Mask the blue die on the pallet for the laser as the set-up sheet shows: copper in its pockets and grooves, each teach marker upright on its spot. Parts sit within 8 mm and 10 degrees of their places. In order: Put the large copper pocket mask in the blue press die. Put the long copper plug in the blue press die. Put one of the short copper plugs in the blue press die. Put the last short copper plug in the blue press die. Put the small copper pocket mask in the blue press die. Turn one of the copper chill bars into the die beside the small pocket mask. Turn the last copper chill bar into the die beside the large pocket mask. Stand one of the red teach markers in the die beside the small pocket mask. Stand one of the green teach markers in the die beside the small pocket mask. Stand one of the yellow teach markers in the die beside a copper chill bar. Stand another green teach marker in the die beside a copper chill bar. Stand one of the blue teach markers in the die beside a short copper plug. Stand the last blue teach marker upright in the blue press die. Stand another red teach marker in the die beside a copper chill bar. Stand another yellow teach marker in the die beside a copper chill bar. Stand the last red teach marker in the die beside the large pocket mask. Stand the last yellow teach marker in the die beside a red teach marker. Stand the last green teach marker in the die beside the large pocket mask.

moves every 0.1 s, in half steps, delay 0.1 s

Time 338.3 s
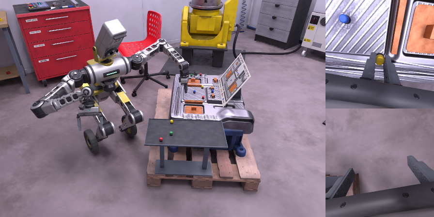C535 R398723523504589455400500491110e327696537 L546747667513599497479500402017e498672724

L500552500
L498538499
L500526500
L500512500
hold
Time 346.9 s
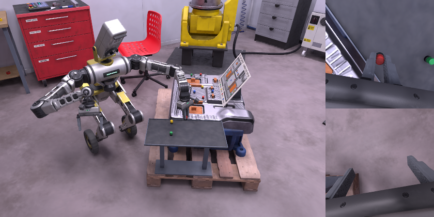C535 R398723523504589455400500491110e327696537 L541740576510599490428500430017e524694652

L574502573500492500500
L572500571500492500500
L572500571501492498500
L572504569501490498500e501490537
L561522559500492500500e501496527
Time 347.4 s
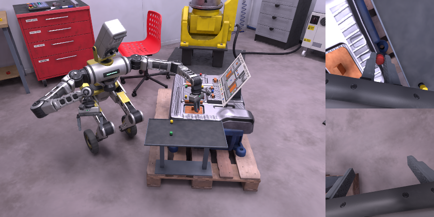C535 R398723523504589455400500491110e327696537 L561740596510599491434500425017e525693666

L546540546500494500500e498506520
L525558527
L509564508
L500560500
L500548500
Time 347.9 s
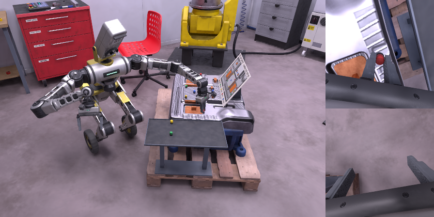C535 R398723523504589455400500491110e327696537 L572752606511599492438500422017e525695670

L500536500
L498524499
L500512500
L500504500
hold
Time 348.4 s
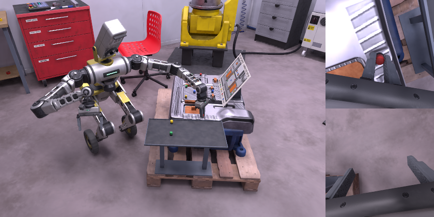C535 R398723523504589455400500491110e327696537 L572760606511599491438500422017e524698669

hold
hold
L500500500500500500500
hold
hold
hold
L500500500500500500517
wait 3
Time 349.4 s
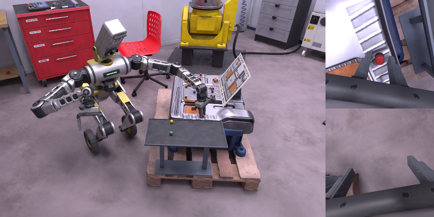C535 R398723523504589455400500491110e327696537 L572761606511599491438500422034e524698670

L500492500
L500472500
L500448500
L498428499
L484424491499500502509
L454442478
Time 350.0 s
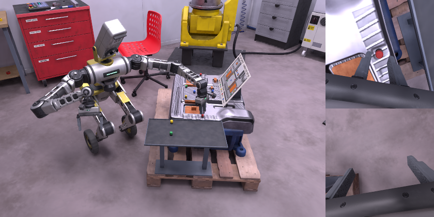C535 R398723523504589455400500491110e327696537 L572750606511599491438500422034e525695671

L432466465
L417484458
L412496454
L412498454502502501500e500502483
L412498454e501498474
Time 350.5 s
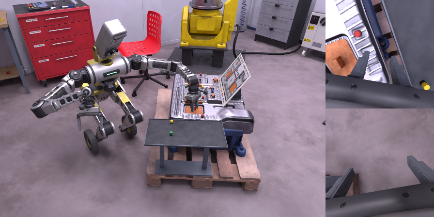C535 R398723523504589455400500491110e327696537 L553741597511599491438500422043e525694670

L412496454
L411498456
L411496456
L416498457
L422498458
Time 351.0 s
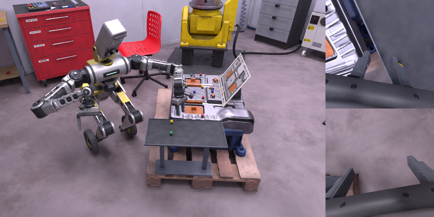C535 R398723523504589455400500491110e328696537 L528740584511599491437500422043e525695660

L438498470
L470498484
hold
L500500500
hold
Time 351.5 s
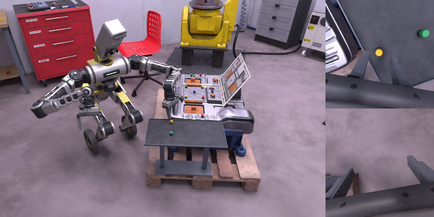C535 R398723523504589455400500491110e328696537 L516739577511599491437500422043e523696652

L500508500
L500526500
L500540500
L500542500
L500538500
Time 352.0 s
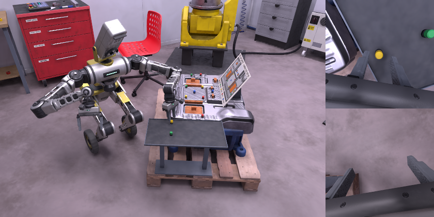C535 R398723523504589455400500491110e328696537 L516746577511599491437500422043e523699653

L500532500
L500524500
L500512500
hold
hold
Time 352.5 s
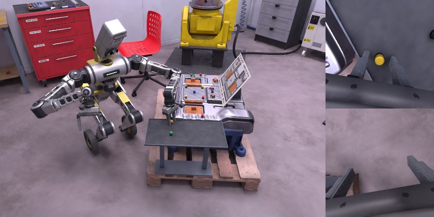C535 R398723523504589455400500491110e328696537 L516752577511599491437500422043e522702653

L500500500500502500460
L500500500500502500460
L500500500500500500478
hold
L500494500e503488499
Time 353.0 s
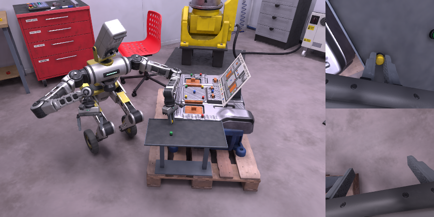C535 R398723523504589455400500491110e327696537 L516752577511599491436500423017e522702653

L500480500e504482501
L500464500e503486499
L500454500
L500456500
L500476500
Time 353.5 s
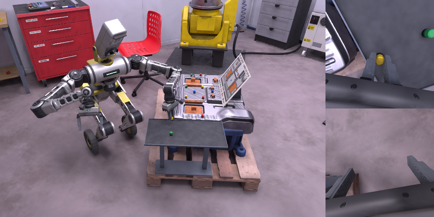C535 R398723523504589455400500491110e327696537 L516744577511599491436500423017e523698653

hold
hold
L523492516
L547486534
L563488546
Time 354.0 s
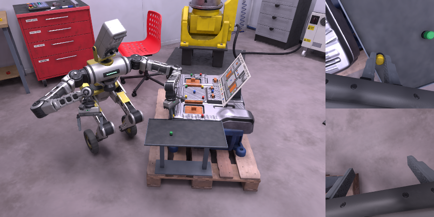C535 R398723523504589455400500491110e327696537 L519741580511599491436500423017e524697654

L571496551500502500500
L580500560
L585500563500502500500
L586500562
L585504561501502498500
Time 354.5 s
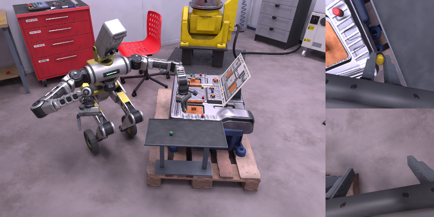C535 R398723523504589455400500491110e327696537 L540740596510599491435499424017e525694670

L577516558e497488539
L566532548498502499500
L540554527
L513568509
L502564501
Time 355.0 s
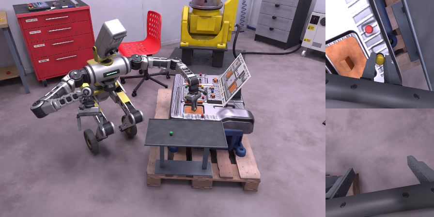C535 R398723523504589455400500491110e327696537 L557749608510599490434499425017e524693680

L499554502
L498540499
L498526499
L500514500
hold
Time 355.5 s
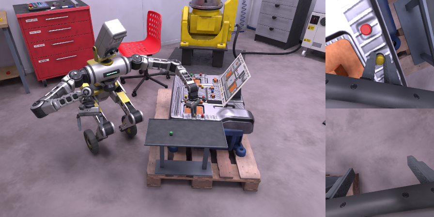C535 R398723523504589455400500491110e327696537 L557760607511599490434500425017e524697679

hold
L500500500
hold
hold
hold
L500502500500500500517
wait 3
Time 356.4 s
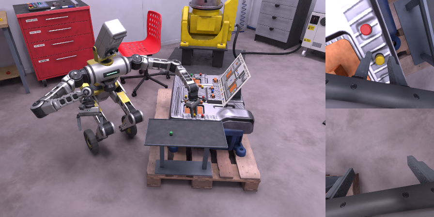C535 R398723523504589455400500491110e327696537 L557761607510599490434500425034e524697679

L500492500
L500472500
L500448500
L498428499
L490424486502502501509
L472442459
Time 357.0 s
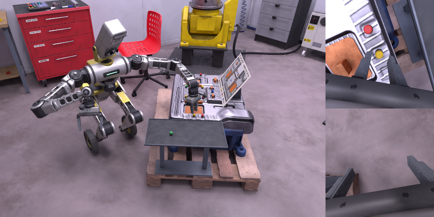C535 R398723523504589455400500491110e327696537 L556750607511599490434500425034e524694680

L455466435500504500500
L447484425
L444494423500504500500
L442498422500504500500e499504431
L443498420500504500500e495498429
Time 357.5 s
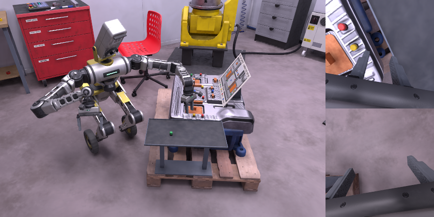C535 R398723523504589455400500491110e327696537 L545741591510599490432500427043e525695666

L442498419500504500500
L443498420500504500500
L443498420500504500500
L443496420500504500500
L443496420500504500500
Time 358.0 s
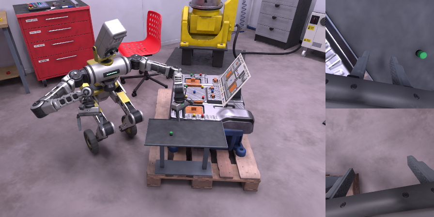C535 R398723523504589455400500491110e327696537 L529740568510599490429500430043e522696645

L444498423498504499500
L448498428497504501500
L461498444
L480498472500502500500
hold
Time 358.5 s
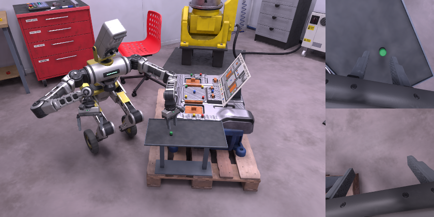C535 R398723523504589455400500491110e327696537 L515740548509599490427500432043e512695625

L500500500
hold
L500508500
L500526500
L500540500
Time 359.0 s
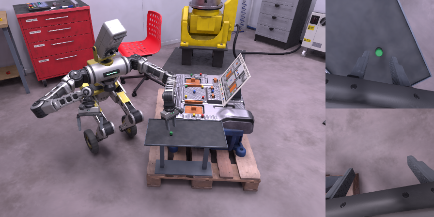C535 R398723523504589455400500491110e327696537 L514741547509599490426500432043e512695625

L500542500
L500538500e499510504
L500534500
L502522501
L500510500
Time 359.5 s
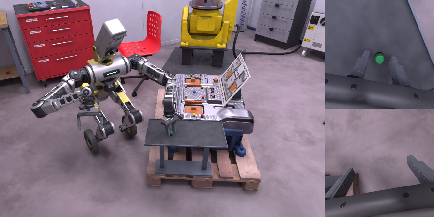C535 R398723523504589455400500491110e327696537 L514751547509599490426500432043e511699625

hold
hold
L500500500500500500460
L500500500500500500460
L500500500500500500468
hold
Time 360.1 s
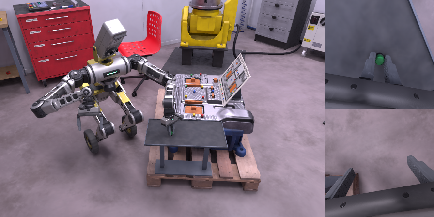C535 R398723523504589455400500491110e327696537 L514752547509599490426500432017e511700625

L500494500
L500480500
L500464500
L500454500
L500456500
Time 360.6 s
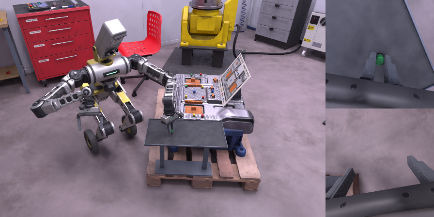C535 R398723523504589455400500491110e327696537 L514746548509599490426500432017e511698625

L500476500
hold
hold
L510492524
L522486549
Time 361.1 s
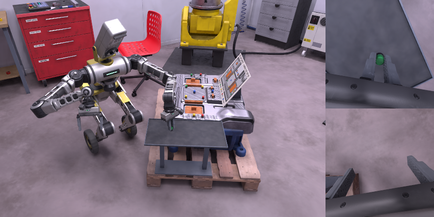C535 R398723523504589455400500491110e327696537 L514742548509599490426500432017e512696625

L531490565500498500500
L534496574
L537500584500498500500
L540500590e531496589
L541500592502498501500e525490590
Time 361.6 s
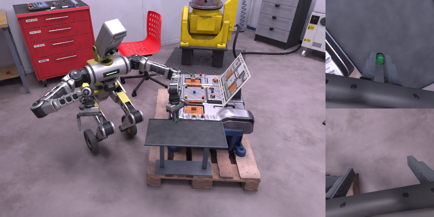C535 R398723523504589455400500491110e327696537 L523740568510599489427500431017e521697643

L541500592502496501500
L541500592
L543500590
L543502590500498500500
L539504588
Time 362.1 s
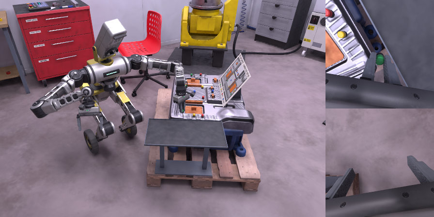C535 R398723523504589455400500491110e327696537 L534740591510599490429500430017e525694669

L533524576502498501500
L525544556
L514560529
L506564509
L502558501
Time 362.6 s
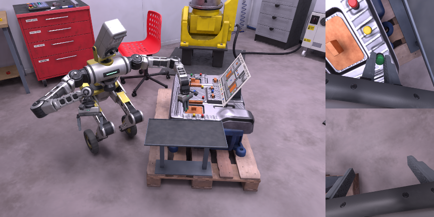C535 R398723523504589455400500491110e327696537 L542750609509599490430500429017e523693685

L500546500
L500534500
L500524500
L500512500
hold
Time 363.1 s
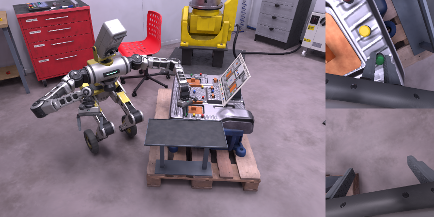C535 R398723523504589455400500491110e327696537 L542760609510599490430500429017e523697685

hold
L500500500
hold
hold
hold
L500500500500500500517
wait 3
L500492500
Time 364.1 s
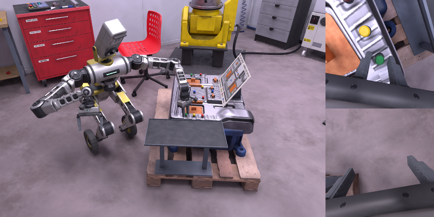C535 R398723523504589455400500491110e327696537 L542760609509599490430500429034e523697684

L500470500
L498444499498500499540
L494422498498498499540
L480416494500498500540
L450432478502496501540
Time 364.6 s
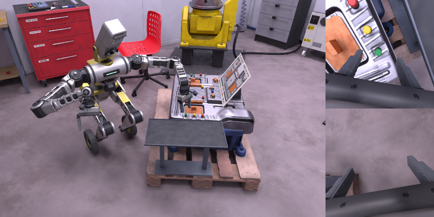C535 R398723523504589455400500491110e327696537 L541747609510599489430500428078e523694686

L423452464502492501532
L412464459500492500500
L409470459500492500500
L407472458502492501500e506504434
L408472457502492501500e505498429
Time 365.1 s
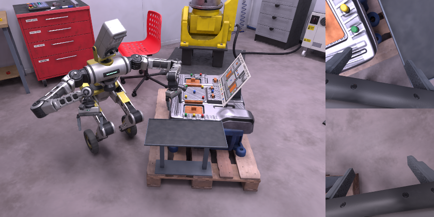C535 R398723523504589455400500491110e327696537 L519734599511599491435500424110e525694675

L407474458500490500500
L407474458499490502500e496486417
L407472458499492502500e493466418
L411472461500492500500e491448421
L417474462500492500500e484446421
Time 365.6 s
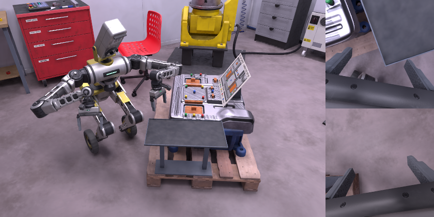C535 R398723523504589455400500491110e327696537 L493727587512599492442500418110e524690653

Re500504500 L434480469501494503500e483454440
L467490485
L492498497
L500502500500500500500
hold
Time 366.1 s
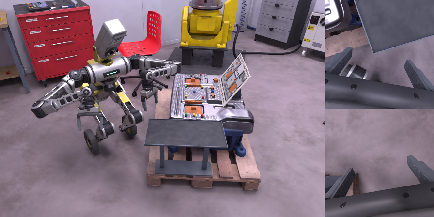C535 R398723523504589455400500491110e328697537 L482723582511599492445500416110e521681641

hold
hold
hold
hold
hold
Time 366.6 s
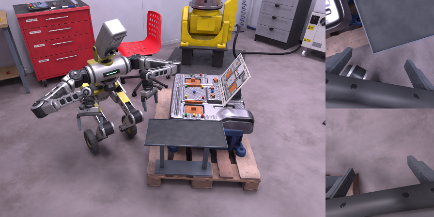C535 R398723523504589455400500491110e328697537 L482723582512599492445500416110e521681640

hold
hold
hold
hold
hold
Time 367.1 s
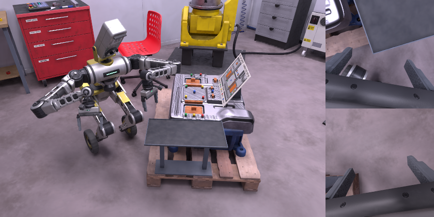C535 R398723523504589455400500491110e328696537 L482723582512599492445500416110e521681640

done
